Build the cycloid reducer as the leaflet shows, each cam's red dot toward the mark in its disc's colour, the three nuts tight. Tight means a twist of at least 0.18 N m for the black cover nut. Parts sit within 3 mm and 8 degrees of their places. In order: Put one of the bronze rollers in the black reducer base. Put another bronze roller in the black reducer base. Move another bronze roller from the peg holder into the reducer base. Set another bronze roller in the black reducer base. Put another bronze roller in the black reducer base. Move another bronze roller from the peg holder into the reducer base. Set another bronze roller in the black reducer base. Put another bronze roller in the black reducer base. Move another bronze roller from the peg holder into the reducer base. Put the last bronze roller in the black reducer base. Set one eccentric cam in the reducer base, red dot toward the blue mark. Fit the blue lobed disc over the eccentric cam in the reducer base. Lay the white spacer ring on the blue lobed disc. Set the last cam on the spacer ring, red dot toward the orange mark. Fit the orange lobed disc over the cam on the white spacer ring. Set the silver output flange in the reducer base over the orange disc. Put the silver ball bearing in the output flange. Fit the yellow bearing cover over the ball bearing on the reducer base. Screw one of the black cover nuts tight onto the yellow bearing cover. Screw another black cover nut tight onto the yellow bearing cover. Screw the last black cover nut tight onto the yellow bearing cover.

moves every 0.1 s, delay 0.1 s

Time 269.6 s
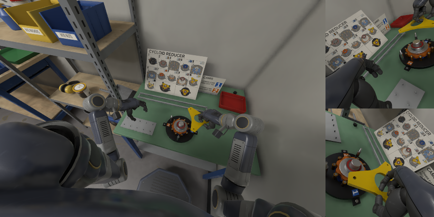C554 R554634322493600507450490586002t518534606i519558609m507545563r490542556l478542551e561631238 L470628334526597497430516430064t515493624i524414626m506414625r490460566l478461560e452631263 E516554

R461501496503493501500
R463504496503493502500
R470508496502494502500
R478512497502496501500
R489508498
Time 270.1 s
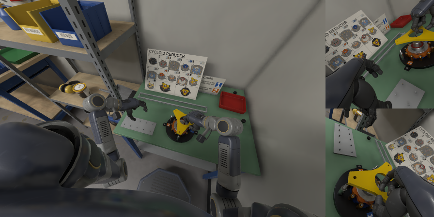C554 R537638321491599510441486579002t518534606i519558609m507545563r490543556l478542551e559632232 L470628334526597497430516430064t515493624i524414626m506414625r490460566l478461560e452631263 E516554

hold
R500499499
hold
hold
R500503499499498501500
R500507499498497501500
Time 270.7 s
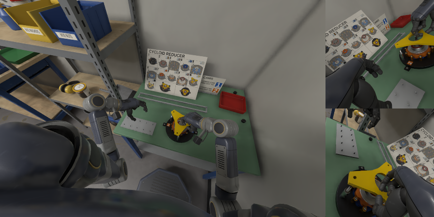C554 R535639321490599510440486579002t518534606i518558609m507545563r490543556l478542551e558632231 L470628334526597497430516430064t515493624i524414626m506414625r490460566l478461560e452631263 E516554

R500507499
R500505499
R500503499
hold
hold
